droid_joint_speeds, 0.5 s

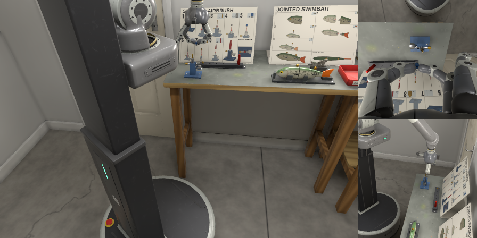R joints 6 45 36 108 -48 47 -85, 537 207 989, -3 3 -100, -54 84 4, 4, tips 0 -16 157, 30 106 171, 0 12 159, -30 102 173. Torso joints 907. Base. Camera -343 -645 1471, 51 60 -62, 73 -68 -7

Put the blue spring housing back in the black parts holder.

[-0.20, -0.13, -0.33, -0.12, 0.46, -0.03, 1.45, 1.00, 0.000, 0.005, -0.001, 0.000, -0.004, 0.002, 0.000, -0.002, -0.001, 0.000, -0.008, 0.003, 0.000, 0.000, 0.000, 0.000]
